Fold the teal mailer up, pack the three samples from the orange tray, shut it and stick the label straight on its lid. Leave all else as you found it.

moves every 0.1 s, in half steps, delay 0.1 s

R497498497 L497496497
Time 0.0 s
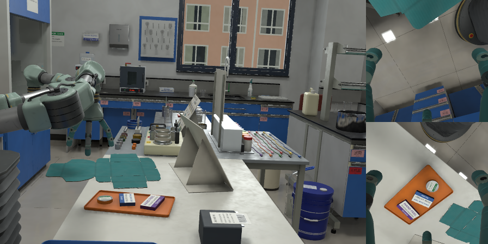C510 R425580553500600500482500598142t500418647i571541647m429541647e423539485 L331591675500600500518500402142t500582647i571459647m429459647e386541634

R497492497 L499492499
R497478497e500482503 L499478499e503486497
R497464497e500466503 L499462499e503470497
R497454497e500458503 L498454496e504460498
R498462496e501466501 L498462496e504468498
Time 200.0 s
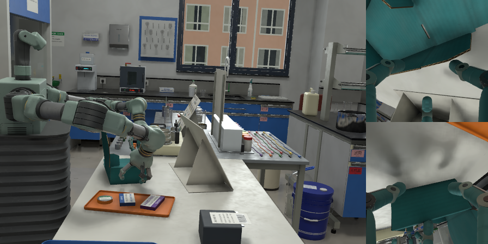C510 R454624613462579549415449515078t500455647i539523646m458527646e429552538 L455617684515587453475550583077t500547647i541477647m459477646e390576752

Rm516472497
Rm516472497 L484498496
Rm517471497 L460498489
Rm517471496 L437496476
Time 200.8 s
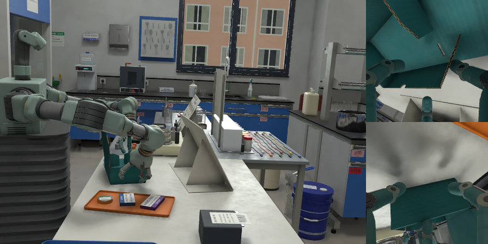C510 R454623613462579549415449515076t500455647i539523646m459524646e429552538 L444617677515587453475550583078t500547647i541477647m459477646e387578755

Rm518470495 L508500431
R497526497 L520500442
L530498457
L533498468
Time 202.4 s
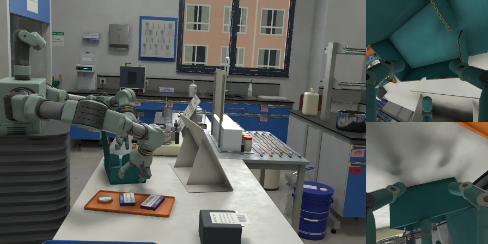C510 R454623613462579548415450515075t500455647i539523646m460522646e429552538 L442605670515587452475550583077t500547647i541477647m459477646e392573751

hold
hold
L501500499
L504500496
hold
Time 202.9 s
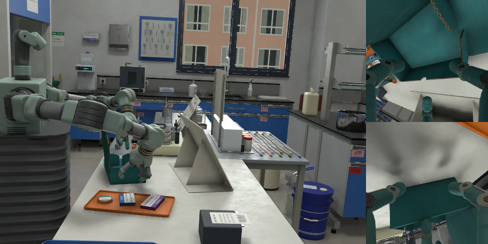C510 R454623613462579548415450515075t500455647i539523646m461522646e429552538 L442605669515587452474550583077t500547647i541477647m459477646e392572751

hold
Rm519472494
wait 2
L495508514507524487500t500498500i498501500m502501500
L486516529515550476500t500494499i493504499m507504499
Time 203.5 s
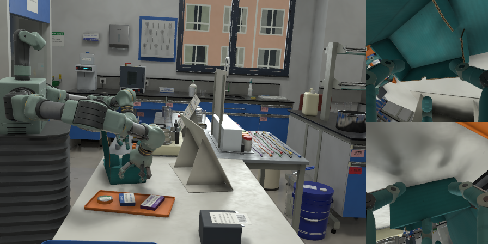C510 R454623613462579548415450515075t500455647i539523646m461522646e429552538 L442606669515587452475550583077t500547647i541477647m459477646e392572751

L481524540521570467500t500497500i496502500m504502500
L480524541522576466500t500491499i489506499m511506499
L481524540522578466500t500501500i501499500m499499500
L480524539522578466500t500501500i502499500m499499500
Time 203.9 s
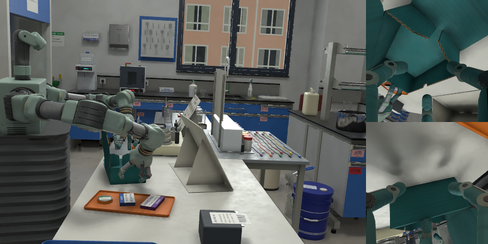C510 R454623613462579548415450515074t500455647i539523646m461522646e429552538 L439610676513589457519540590062t500540646i533481646m467481646e388569756

L480524539522578468500t500500499i500500499m500500499
L480524539521580470500t500500498i501499498m499499498
L481524540521580473500t500496499i495503499m504503499
L481526540521580473500t500500497i501500497m499500497
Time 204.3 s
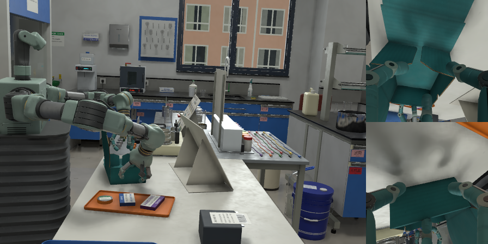C510 R454623613462579548415450515074t500455647i539523646m461522646e429552538 L436613682512592462559524577064t500541645i534480645m466480645e386567759

Rm519472493 L481524540519580474500t500496499i496503499m504503499
L481524540519582474500t500500497i501499497m499499497
L480524539519582477500t500497499i497501499m503501499
Rm518473494 L480524539519582477500t500493498i492505497m509505497
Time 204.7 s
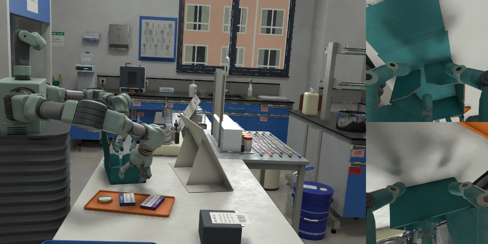C510 R454623614462579548415450515074t500455647i539523646m461522646e430552538 L432619690510594469593502536059t500539643i532481643m468482643e381563763

L480524539518584478500t500499498i501499500m499499500
L481524540517584480500t500496498i496503498m504502498
Rm517473495 L481524540518584481500t500504498i504498497m496497497
L480524539517584483500t500500499i500500499m500500499
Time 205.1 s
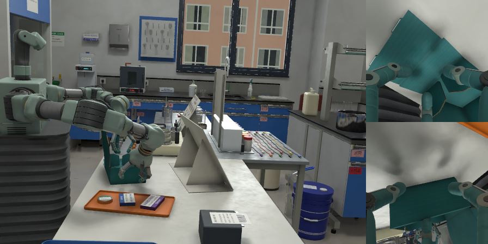C510 R454623614462579548415450515074t500455647i539523646m462522646e430552538 L429622696508596474599489492053t500535641i530483642m471483641e379561765

Rm517474495 L480524539518584484500t500493497i492505496m508505496
L481524540517584486500t500499497i501499497m499500497
Rm517474495 L481524540515586487500t500498499i498501498m502502498
L481524540515586490500t500496498i494503496m506504496
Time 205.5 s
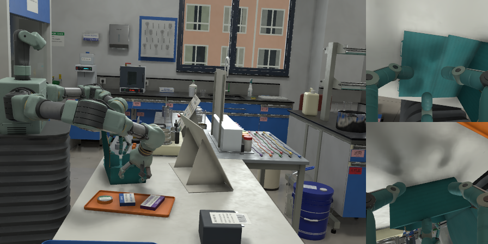C510 R454623614462579548415450515074t500455647i539523646m461522646e430552538 L424628704506598481577484439045t500532637i526485637m474485637e375558768

L480524539515586490500t500501498i502499498m498499498
Rm516474495 L480522536514580491500t500499499i499501498m501500498
L486514526508556494500t500503499i505497498m495497498
Rm516474496 L493506513506530497500t500502499i504498500m496498500
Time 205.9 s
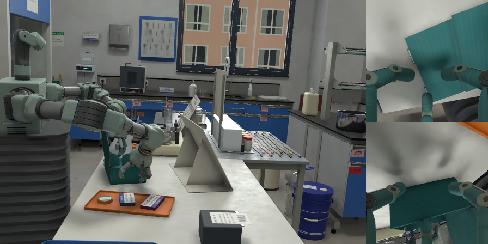C510 R454623614462579548415450515074t500455647i539523646m461522646e430552538 L421631710504599487542486410044t500532636i526485635m474485635e373556769

Li503498500
hold
Rm516474496
L503500497
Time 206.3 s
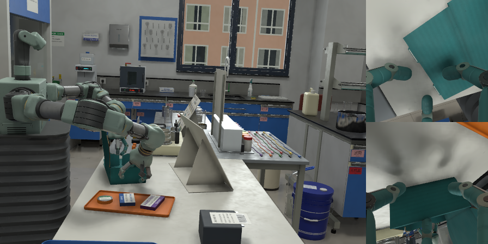C510 R454623613462579548415450515075t500455647i539523646m461523646e430552538 L420632712504599488530488405050t500534635i529483635m471484635e373555769

L507510496
L511522494500502500500
Rm517474495 L510524496
L506518494
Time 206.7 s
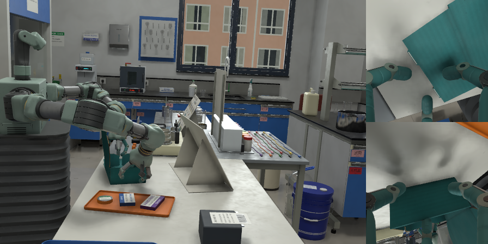C510 R454623613462579548415450515075t500455647i539523646m460523647e430552538 L421635712504599488529488405051t500534635i529483635m471483635e374557768

L504508493
L504504490
L504502490
Li501500501
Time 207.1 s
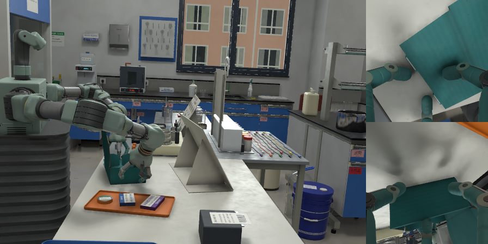C510 R454623613462579548415450515075t500455647i539523646m460522646e430552538 L422636711504599489529488405050t500534635i528483634m471483634e375558768

L501502496m499500501
Li502500501
Rm517474495
hold
L500502494
L503502491
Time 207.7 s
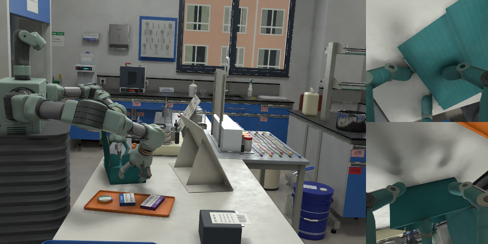C510 R454623613462579548415450515075t500455647i539523646m461523646e430552538 L422636710504599489529488405050t500534635i529483634m471483634e376558767

L503502489i503500502m498499502
L503502489
L503502489
Rm517475495
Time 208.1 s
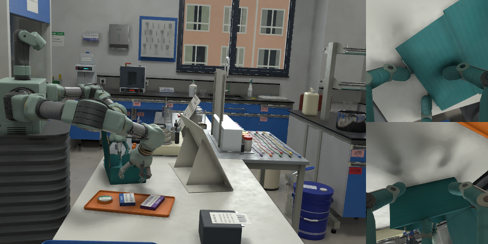C510 R454623614462579548415450515074t500455647i539523646m461522646e430552538 L423636709504599489529488405052t500534635i529481635m471482635e377558767

L501504490i503503501m498501501
Li503504501
Li503505501m498502501
Lm497503501
Li503506501
Li503507501m497504501
L503504491
Li503508500
L501500490m497505501
Rm516476496 L501496490i504509500
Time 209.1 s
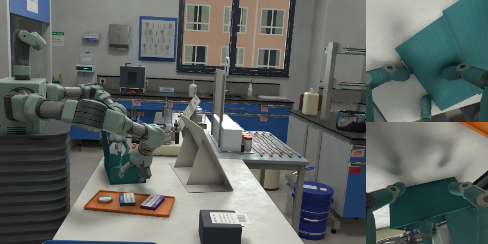C510 R454623614462579548415450515074t500455647i539523646m461522646e430552539 L423636709504599489530488405052t500534635i529480635m471481635e377558766

L501492490
L503488489i504509500m496505501
L504484487i503509500
R497526492m515475496 L504480487i503510500
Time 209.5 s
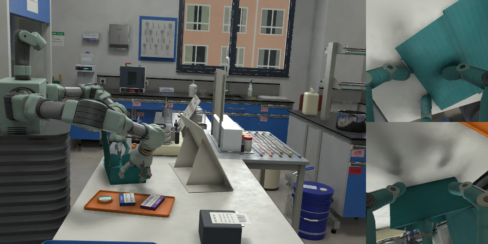C510 R454623614462579548415450515074t500455647i539523646m462523646e430552538 L422635709503599489530488405052t500534635i530481635m471482636e377557767

L503476486i502510499
L504472484m498503499
Rm515476497 L504470482
L505468477i501510498
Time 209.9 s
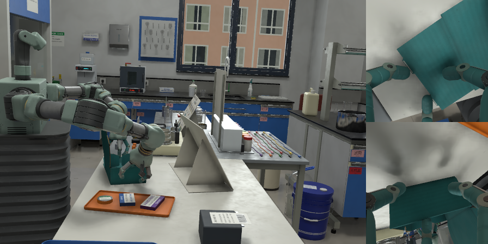C510 R454623614462579548415450516074t500455647i539523646m462522646e429552538 L423631709504599489530488405053t500534635i531481636m470483636e377555767

Rm514477497 L508468474i501511498
L507468476i498500499m501499500
L507468479i497494500m502497500
L505468477i498492501
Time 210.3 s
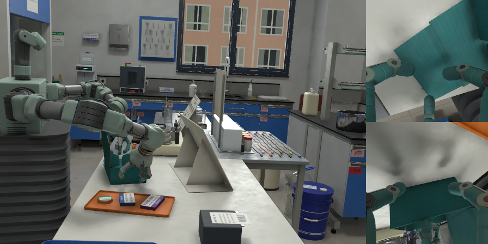C510 R454623613462579548415450515075t500455647i539523646m460522647e429552538 L424626705504599488529488405051t500534635i531490634m469485635e379552765

Rm516477496 L508472474
L508476469
L511478466i500499500
L509482464
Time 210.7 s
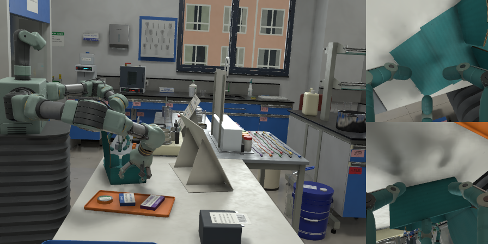C510 R454623613462579548415450515074t500455647i539523646m460522646e429552538 L425622701504599488529488405052t500534635i529483635m470483635e382550763

L511484466
L507488473497500500500
Rm516478496 L497486514490500499500
L483486558482500496500
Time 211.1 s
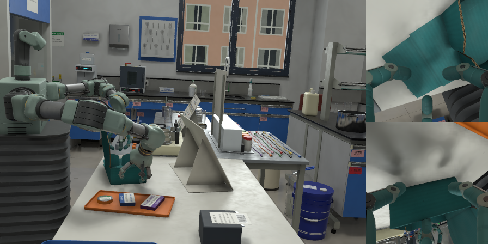C510 R454623613462579548415450515075t500455647i539523646m460522646e429552538 L427619695504599488529487405051t500534635i529483635m470483635e385549760

L473502585474500492500
L473524585469500489500t500499500i499500500m501500500
L480546567470500491500t500497499i496502499m504502499
L487552548474500492500t500499499i499501499m501501499
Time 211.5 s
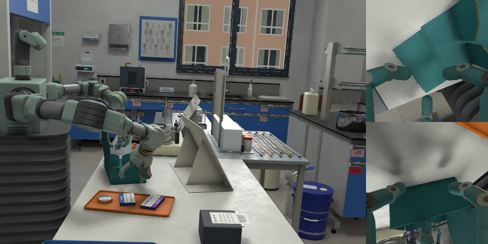C510 R454623613462579548415450515074t500455647i539523646m461522646e429552538 L423619706507597475528474408051t500534635i529483635m470483635e371553771

L492538526t500498499i498502499m503502499
Lt500501499i501500499m499500499
L500504500t500501500
Rm515479497
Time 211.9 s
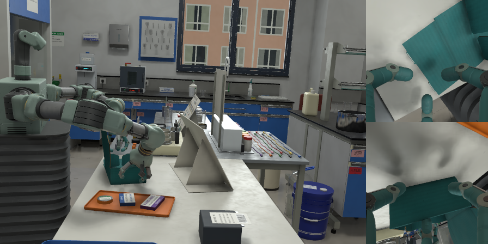C510 R454623613462579548415450516074t500455647i539523646m461522646e429552538 L421626712511593464527463411047t500532633i527484634m473484634e361559775

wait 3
L500498497
hold
Rm515479497 L501498496
Rm515480497
L500498497
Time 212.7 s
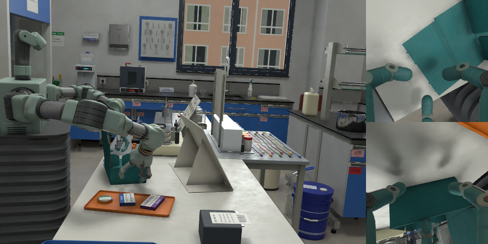C510 R454623613462579548415450516074t500455647i539523646m461522646e429552538 L422627712511593465527463411049t500533634i528484633m472484634e361560775

hold
Rm515480498
L498504496506500503500i501499501m500499501
L498514493519498507500
L496526490530498509500t500501501m499499501
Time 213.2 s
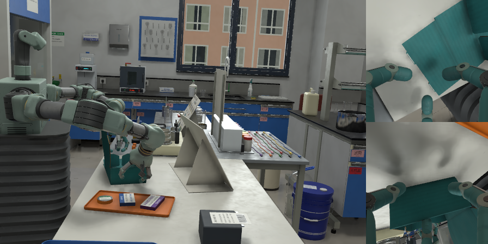C510 R454623613462579548415450516075t500455647i539523646m460522646e429552538 L421627712510593466527464411049t500533634i528484634m471484634e361559775

L495532487537498511500
L495534487533498509500
L500534489524498507500
Rm516479497 L501528490
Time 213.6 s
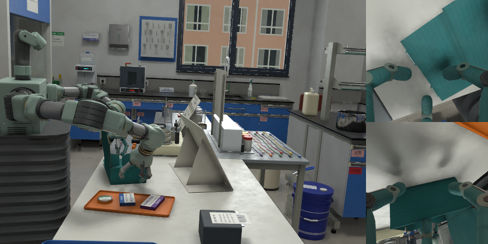C510 R454623613462579548415450516075t500455647i539523646m460523647e429552538 L421634710504599486530485406051t500534635i529483634m471483635e373558769

L503520489
Rm517479497 L503508489
hold
hold
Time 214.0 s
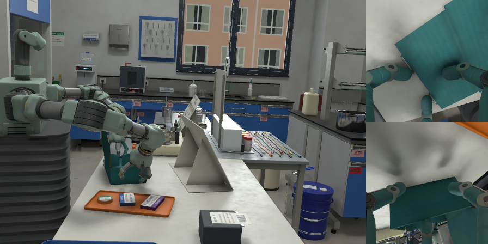C510 R454623613462579548415450516075t500455647i539523646m460523646e429552538 L421636709504599488531488406051t500534635i529483634m471483634e375559768

Li501500501
L500502497m499501501
Li501501501
L501502496
L501502493m499502501
L503502491
L501502490m498502501
L501502490m498503501
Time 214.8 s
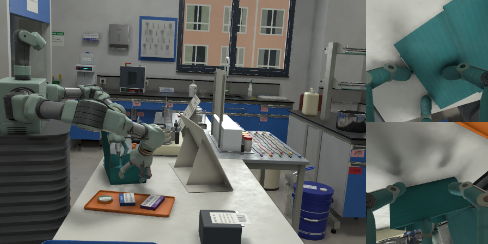C510 R454623613462579548415450516075t500455647i539523646m461523646e429552538 L421636709504599489531488406052t500534635i529482634m471481634e376559767

Rm517480497 L501502490i502502501
L501502490i502503501m498504501
L503502489i502504501m498505501
Lm498506501
Li502505501
Rm516480497 Lm497507501
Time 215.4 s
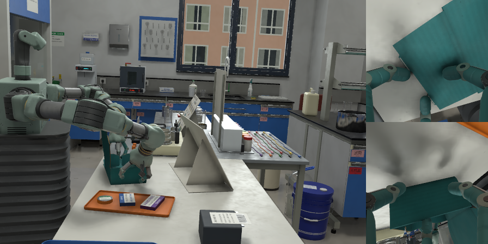C510 R454623614462579548415450516074t500455647i539523646m462522646e429552538 L421636708504599489531488406052t500534635i529481635m471481635e376559767

Li503505501m497507501
Li503506501m497508501
hold
Rm515480498 Lm497508501
L503502489i504506501m497509501
Rm514481498 L503502486i504506501
hold
Li504506501m496509501
Rm514481499 L503502489i504507500m496510500
Rm513481499
L504502487
Lm496510500
